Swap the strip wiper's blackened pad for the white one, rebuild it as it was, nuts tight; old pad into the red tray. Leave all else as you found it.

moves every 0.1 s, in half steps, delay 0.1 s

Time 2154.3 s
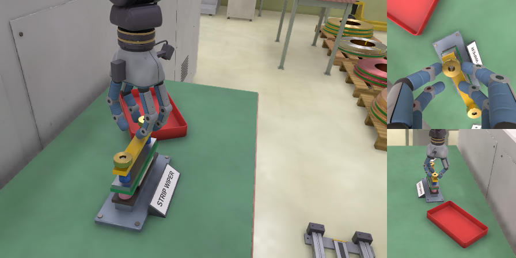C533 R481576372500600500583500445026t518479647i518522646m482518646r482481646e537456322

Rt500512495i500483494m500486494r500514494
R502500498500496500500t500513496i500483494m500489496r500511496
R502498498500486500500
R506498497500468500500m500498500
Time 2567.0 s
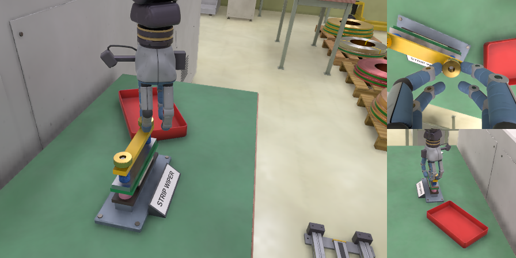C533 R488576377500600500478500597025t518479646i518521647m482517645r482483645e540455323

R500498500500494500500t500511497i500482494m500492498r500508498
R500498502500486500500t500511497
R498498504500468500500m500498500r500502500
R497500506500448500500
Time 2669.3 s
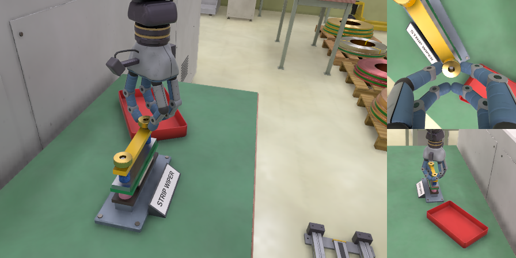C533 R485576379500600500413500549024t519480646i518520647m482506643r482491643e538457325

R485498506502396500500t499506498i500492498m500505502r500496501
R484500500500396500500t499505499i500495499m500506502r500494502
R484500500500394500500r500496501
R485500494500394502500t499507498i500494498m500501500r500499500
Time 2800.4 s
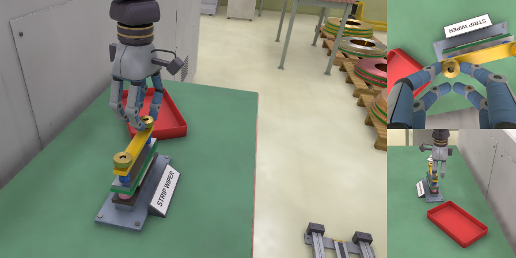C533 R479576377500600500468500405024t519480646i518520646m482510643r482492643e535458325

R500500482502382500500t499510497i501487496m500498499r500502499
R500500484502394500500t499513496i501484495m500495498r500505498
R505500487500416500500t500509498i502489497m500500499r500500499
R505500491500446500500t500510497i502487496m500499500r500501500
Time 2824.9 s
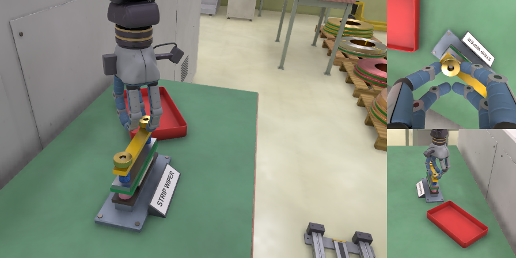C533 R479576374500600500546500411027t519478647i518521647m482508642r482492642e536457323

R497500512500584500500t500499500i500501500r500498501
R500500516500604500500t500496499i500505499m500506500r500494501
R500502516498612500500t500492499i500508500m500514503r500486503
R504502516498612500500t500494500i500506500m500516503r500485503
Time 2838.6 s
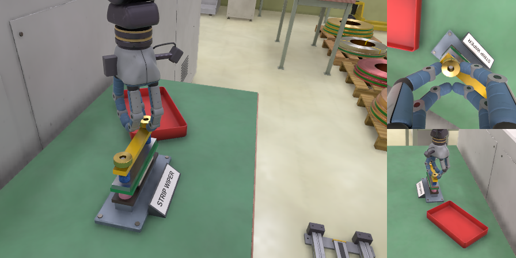C533 R480576373500600500558500418024t519479647i518519646m482508642r482493642e536457322

Ri501485495
Rt500511496i501486495m500499500r500501500
R500500500500502500500t500505498i501493498
R498500500500508500500t501500500i500500501m500501500r500499500
R498500502500520500500t500499500i500501500m500501500r500499500
R496500504500534500500
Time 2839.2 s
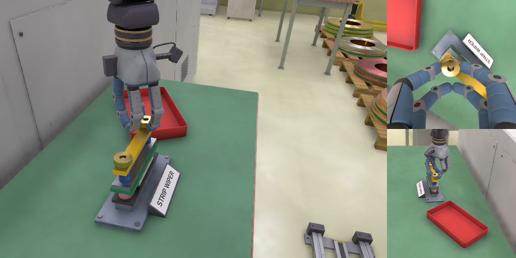C533 R480576373500600500556500417025t519479647i518520647m482508643r482493642e536457322

R497500508500558500500t499499500i500501499m500502500r500498500
R497500512500586500500m500502500r500498500
R500500516498606500500t500495500i500505500m500506501r500494501
R500500518498614500500t500492500i500507500m500514503r500485503
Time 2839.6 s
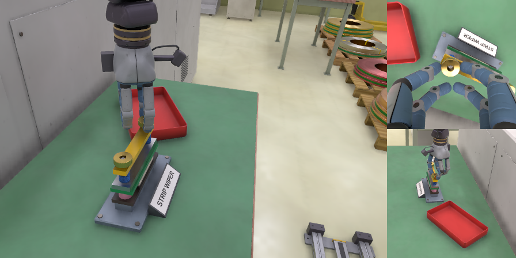C533 R479576375500600500510500401029t518477647i518522646m482510642r482491642e535458324

R504500518500616500500t500494499i500506500m500515503r500484503
R508500515500616500500t500498500m500512503r500486503
R512500515498616500500t500502500m500507502
R514500513498616500500t500502500m500504501r500496501
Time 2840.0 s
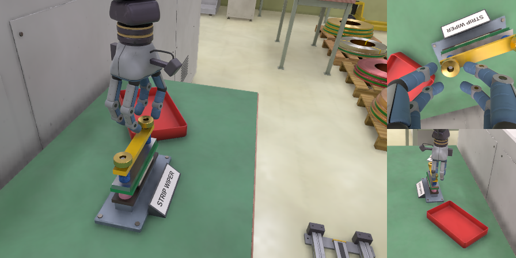C533 R480576379500600500435500424041t519470647i518528646m482525646r482475646e536458325

R515502508500614500500
R517500504500614500500
R518500502498616500500r500499500
R518500498498616500500
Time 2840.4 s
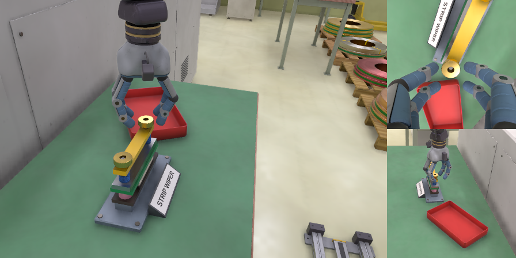C533 R483576380500600500400500494040t519472646i518528646m482528647r482473646e538458326

R515500494498614498500
R515500492498614498500
R513500490500616500500
R511500487500616500500
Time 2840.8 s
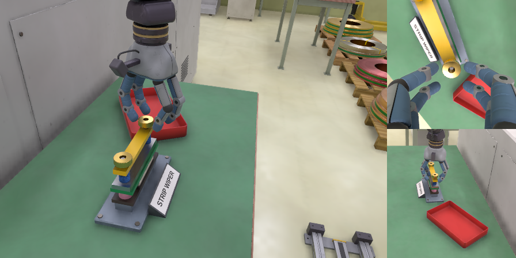C533 R486576379500600500427500568040t519472646i518528646m482528647r482472646e539456324

R507500487500590500500
R503500494500548500500
hold
hold
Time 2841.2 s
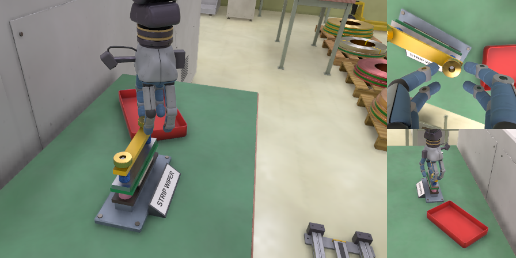C533 R488576377500600501470499595040t519472646i518528646m482528647r482472646e540455323

hold
Rt500503500i500497500m500497500r500503500
Rt500507500i500493500m500495500r500506500
Rt500505500i500494500
Rt500505500i500495500m500495500
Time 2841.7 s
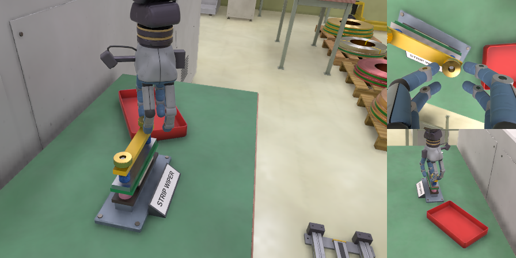C533 R488576377500600501470499595032t519476646i518524646m482525647r482476646e540455323

Rt500504500i500495500m500495500r500504500
Rt500504500i500499500m500495500r500504500
Rt500503499i500494498m500495498r500505499
Rt500507497i500487496m500490496r500510497
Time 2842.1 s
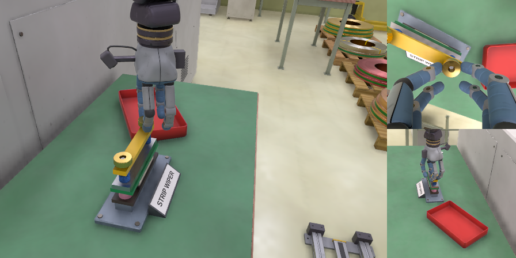C533 R488576377500600501470499595027t519479647i518522647m482519647r482480646e540455323

Rt500511496i500482494m500487495r500514495
Ri500483494
R500500500500496500500t500513496i500482494m500492498r500509497
R500500502500486500500r500504499
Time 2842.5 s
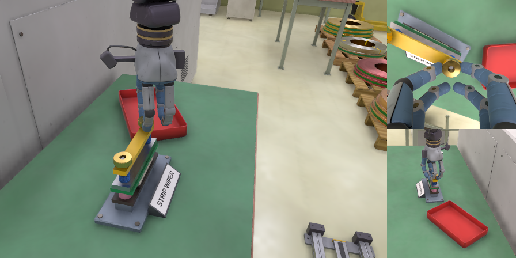C533 R488576377500600501470499595025t519480646i518521646m482507642r482493642e540455323

R498500504500468500500t500512496r500502499
R497500506500448500500t500511497i500484495m500499500r500501500
R493500509500426500500t499509497i500486495m500501500r500499500
R489500511500402500500t499508497i500488496m500503501r500497501
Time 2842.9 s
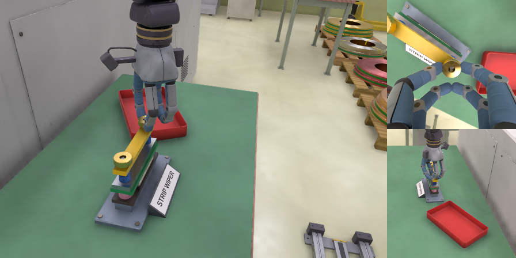C533 R487576378500600500446500584024t519481647i518521646m482507642r482493642e539456324

R487500512500388500500t499506498i500490498m500505502r500495502
R485500510502382500500t499505498i500492498m500505502r500494502
R485500508502380500500
R482500500502380500500i500493498m500503501
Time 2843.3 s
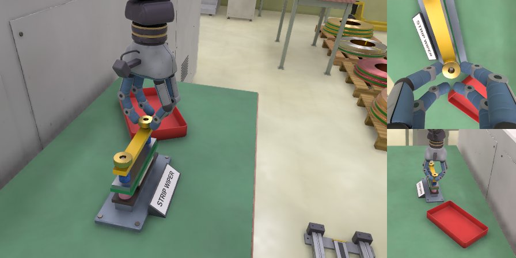C533 R484576380500600500403500523025t519480647i518521647m482511644r482488644e537458326

R482500498502380502500t499508498i500490497m500499500r500502500
R481500494500380502500t500511497i500486495m500495498r500506498
R485500492500380500500t500511496i500485495m500493497r500507497
R485500490502380500500r500505498
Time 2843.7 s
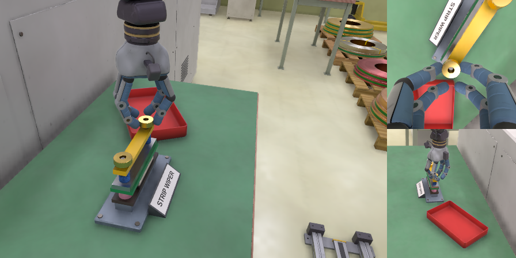C533 R481576379500600500418500443024t519479647i518520646m482510644r482490644e536458325

R488500485502380500500t499508497i501490497m500502500r500498500
R490498483502380502500i501491497m500504501r500496501
R494498483500380502500t499507498i501492498m500504502r500496502
R502500482500380500500i501491497m500502501
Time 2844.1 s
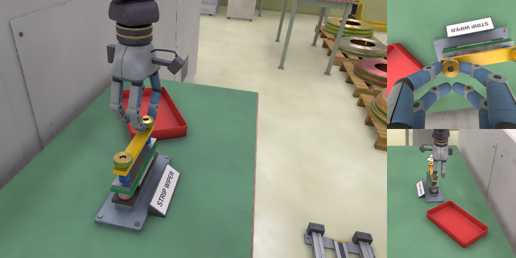C533 R479576376500600500487500401025t519479647i518520647m482510643r482490643e535458324

R500500484500394500500t499512496i501487496m500497499r500503499
R505500487502416500500t499509497i501490496m500499499r500501499
R503500492500444500500t499507497i501492497m500501500r500499500
R501500494500472500500t499507498i501491497m500502501r500498501
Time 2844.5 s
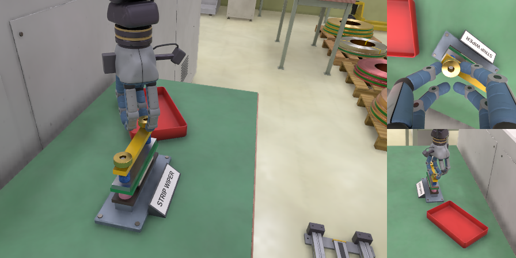C533 R480576374500600500552500415024t519479647i518520646m482509643r482490643e536457322

Rt499508498i501491498
Ri501491497
Rt500510497i501489497m500498499r500502499
R500500500500504500500t500505498i501494498m500499499r500501499
R498500500500510500500t501500500i500500499m500501500r500499500
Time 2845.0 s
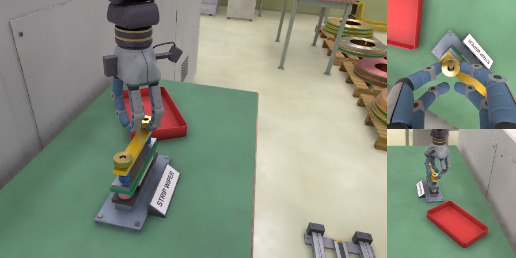C533 R480576373500600500558500419024t519479647i518520646m482511644r482489644e536457322

R498500502500520500500t500499500i500501500
R496500504500534500500t500499500i500501500r500498501
R497500508500560500500i500501500m500502500r500498500
R498500514498588500500t500499500i500501500m500502500r500498500
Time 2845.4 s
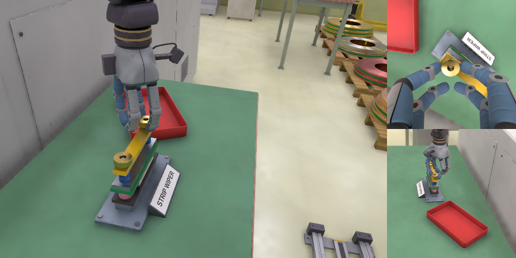C533 R479576374500600500542500409028t519477647i518521647m482512644r482488644e536457323

R500500516498608500500t500495500i500505500m500506501r500494501
R502500518498614500500t500493499i500507500m500512502r500488502
R504500516500616500500t500495499i500505500m500513502r500488502
R508502517500616500500t500499500i500503500m500510502r500490502
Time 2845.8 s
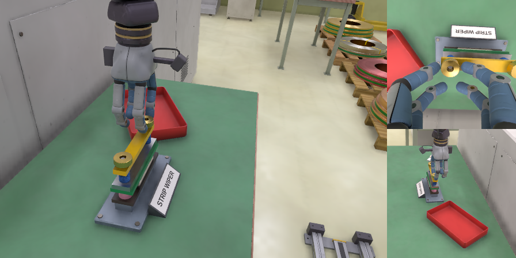C533 R479576377500600500470500405038t519472647i518526647m482519645r482480645e535458325

R510502515500616500500m500506501r500494501
R514500513498616500500
R515500506498616500500
R517500504498616500500
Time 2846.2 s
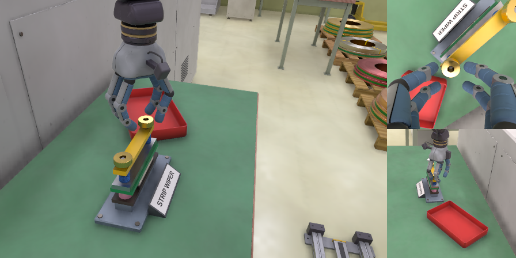C533 R481576380500600500410500457040t519472647i518528647m482527646r482473646e536458326

R518500502498616498500
R518500500498616498500
R517500494500616500500
R515500490500616500500
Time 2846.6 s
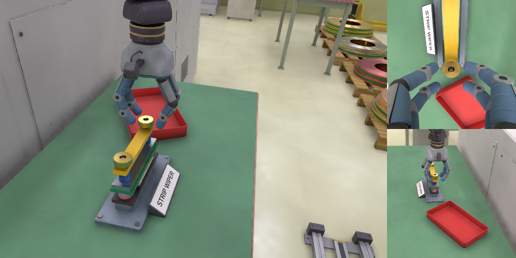C533 R485576380500600500407500536040t519472647i518528647m482527646r482473646e538457325

R513500488500616500500
R509500487498616500500
R508500483498616500500
R504500483498616500500
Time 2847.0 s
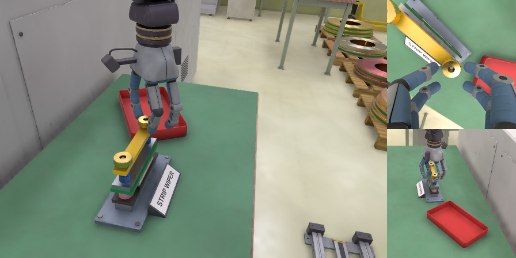C533 R487576377500600500462500592040t519472647i518528647m482527646r482473646e540455323

R500500484500616498500
R496500482500616498500
R494500483498616500500
R490500485498616500500
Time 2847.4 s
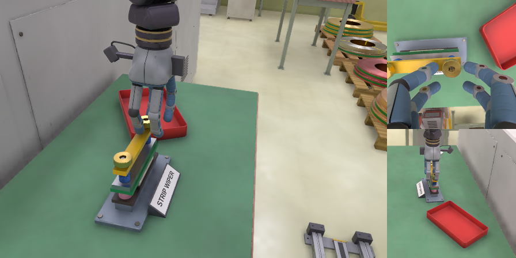C533 R487576374500600500541500591040t519472647i518528647m482527646r482473646e540455321

R488500487498616500500
R485502490500616500500
R485500494500616500500
R482500498500616500500
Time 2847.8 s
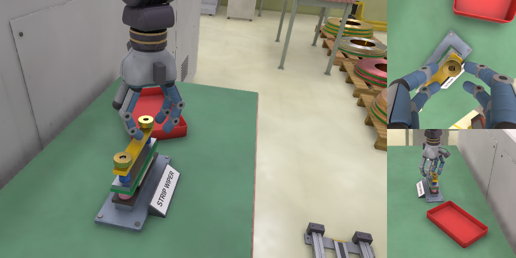C533 R485576371500600500594500533040t519472647i518528647m482527646r482473646e539455321

R482500502498616500500
R482500504498616500500
R486500504498592500500
R492500501500548500500
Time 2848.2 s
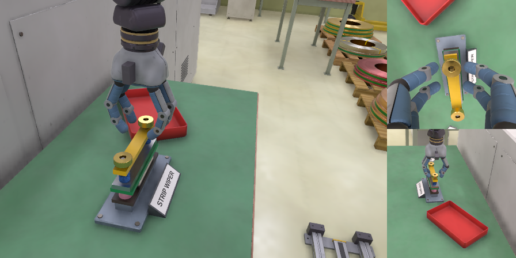C533 R482576372500600500593500463040t519472647i518528647m482527646r482473646e537456321

hold
hold
hold
Rt500505499i500497500m500497500r500503500
Rt500506499i500495500m500494500r500504500
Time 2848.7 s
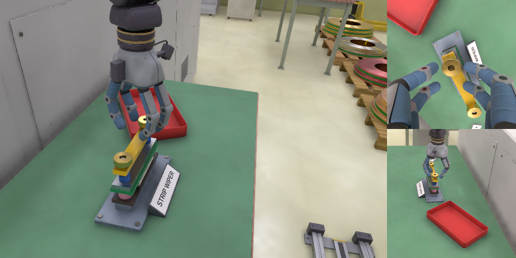C533 R481576372499600500583501445040t519472647i518528647m482527646r482473646e537456321

Rm500496500r500504500
Rt500505500i500495500m500496500r500504500
Ri500495500m500496500r500504500
Rt500504500i500495500r500504500
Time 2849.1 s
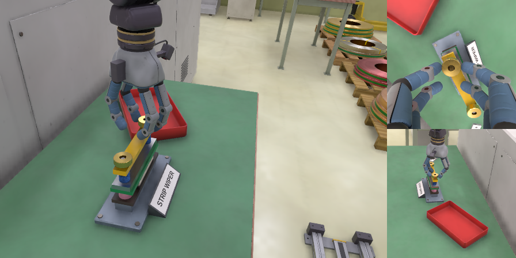C533 R481576372499600500583501445028t519478646i518523647m482522646r482477646e537456321

Rt500499500i500500499m500496500r500504500
Rt500504499i500494498m500496499r500505499
Rt500509497i500487496m500490497r500510497
Rt500513496i500482494m500487495r500514495
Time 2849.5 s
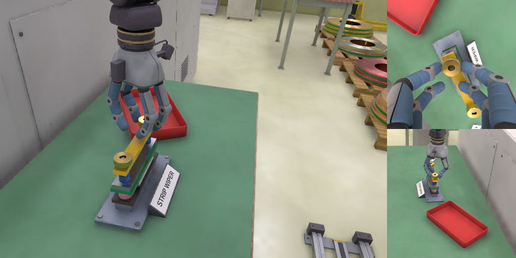C533 R481576372499600500583501445026t519479647i518522646m482518646r482482646e537456321

R502500500500496500500r500511495
R502500500500486500500t500513496i500482494m500492497r500508497
R506500499500470500500r500503499
R508500497500450500500i500483495m500498500r500501500
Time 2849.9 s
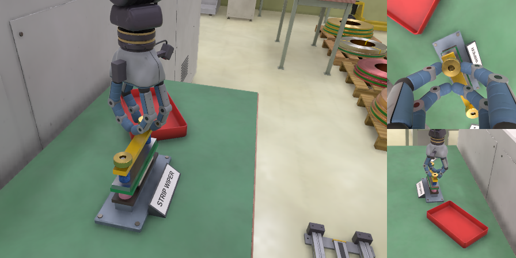C533 R481576372499600500587501450024t519480647i518520646m482507642r482493642e537456321

R512500497500426500500t499511496i500485495m500500501r500500501
R514500498502402500500t499509497i500488496m500502501r500498501
R518500500502388500500t499508498i500490497m500504502r500496502
R518500502502382500500t499507498i500491498m500505502r500495502
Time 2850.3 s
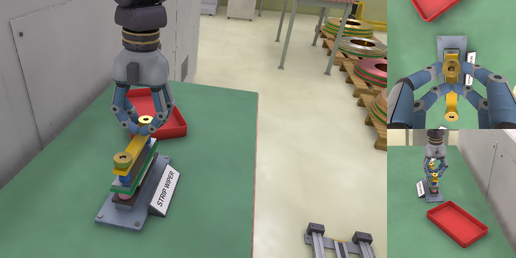C533 R483576372500600500600500494024t519480647i518521647m482507643r482492643e538455321

R517498506500380500500t499505498i500493498m500507502r500493502
R513500511500380500500t499505498i500494498
R512500513502382500500i500494498m500504501r500496501
R508500515502382500500i500493498
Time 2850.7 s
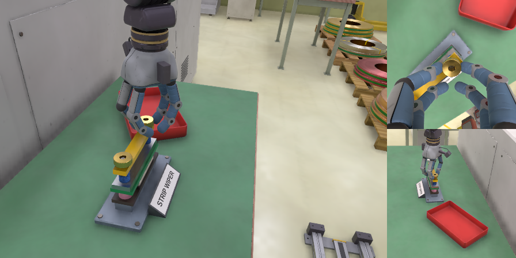C533 R487576373500600500565500576026t519480647i518522647m482514645r482486645e540455321

R506500517500380500500t500506499i500491498m500499500r500501500
R502500518500380500500t500506498i500489497m500497499r500503499
R500500518500382500500
R498500516502382500500t499507498m500497499r500503499
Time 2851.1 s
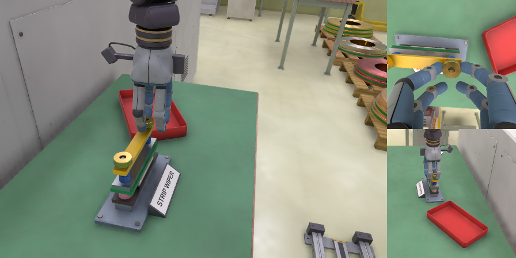C533 R488576376500600500487500599025t519480647i518521647m482514645r482486645e540456323

R492500515502382502500t499505498i500492497m500501500r500499500
R489500513502380500500t499507498i500491497m500500499r500499500
R485500512500380500500t500505499i500492498m500502501r500498501
R483500508500382500500
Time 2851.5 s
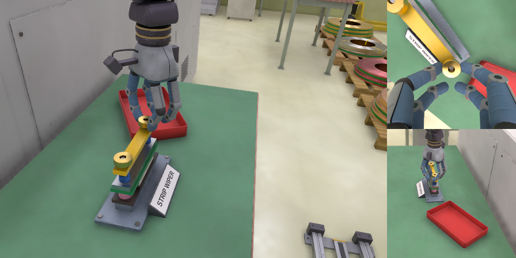C533 R486576379500600500418500558025t519480647i518521647m482513644r482486644e538457325

R483498506502382502500t500507498i500490497m500499500r500501500
R482500500502382500500t500506498i500493498m500500499r500500499
R482498498502380500500t499506498m500500499
R481500496500382500500m500501500
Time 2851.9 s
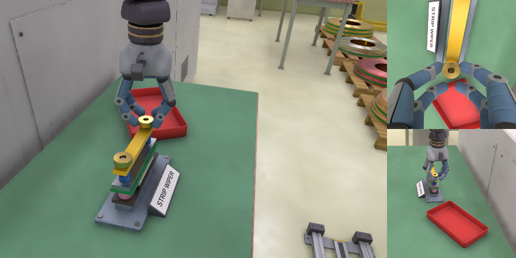C533 R482576380500600500402500480025t519479647i518520647m482513644r482486644e536458326

R485500490500382500500i500494498m500502501r500498501
R485500490502382502500t499508497i500492497m500499500r500501500
R488498485502380502500i500493498
R492498483500382502500i500492498
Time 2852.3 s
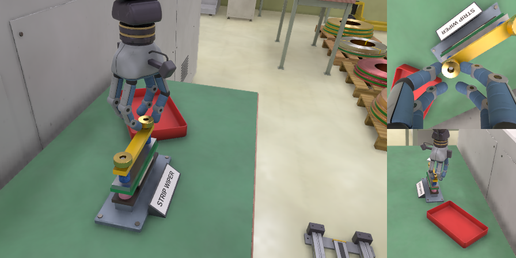C533 R480576378500600500449500414025t519479647i518520646m482514645r482486644e535458325

R498500480500382500500t500509497i500490497m500497499r500503499
R500500482502382500500t500511497i500488497m500496499r500504499
R498500484502392500500t499512496i500487496m500494498r500506498
R504500485500414500500t499510496i500489496m500498499r500502499
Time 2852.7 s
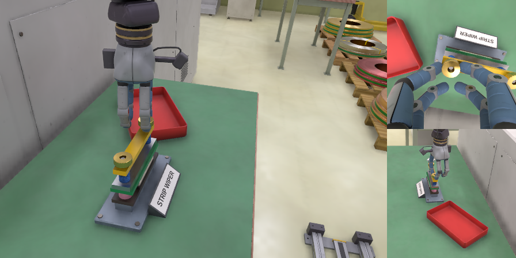C533 R479576375500600500528500404024t519480647i518520647m482511644r482489644e536457323

R503500492500446500500t499510497
R504500496500474500500t499507498i500492498m500504502r500496502
hold
Rt499508497i500491497m500502501r500498501
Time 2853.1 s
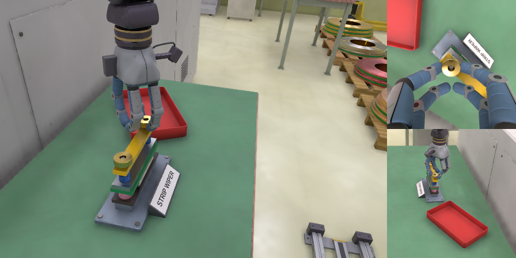C533 R480576373500600500558500419025t519480647i518520647m482510644r482489644e536457322

hold
R500500500500504500500t500504499i500495499
R498500500500510500500t500500501i500500501
R498500502500520500500t500499500i500501500
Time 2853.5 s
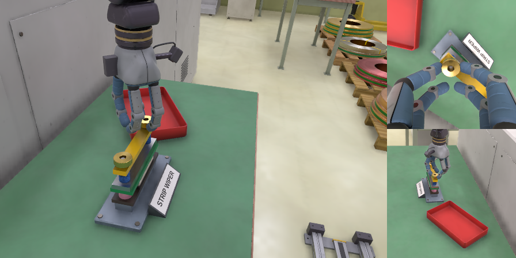C533 R480576373500600500556500417026t519479647i518521647m482511644r482488644e536457322

R496500504500534500500i500501500m500501500r500499500
R497500508500558500500t500499499i500501499m500502500r500498500
R497500512498584500500i500502499m500503500r500497500
R500500516498602500500t500495500i500505500m500506501r500494501
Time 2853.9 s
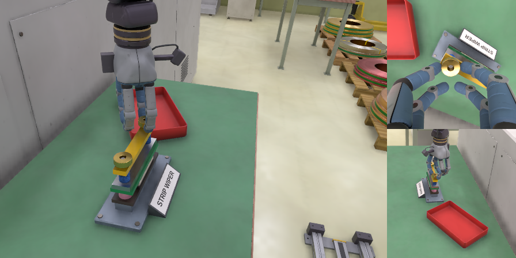C533 R479576375500600500520500402029t519477647i518522647m482513644r482487644e535457323

R500502516498610500500t500492500i500507500m500512502r500488502
R504500516500612500500t500495500i500505500m500512502r500488502
R508500515500610500500m500510502r500490502
R510500515500610500500t500501500m500506501
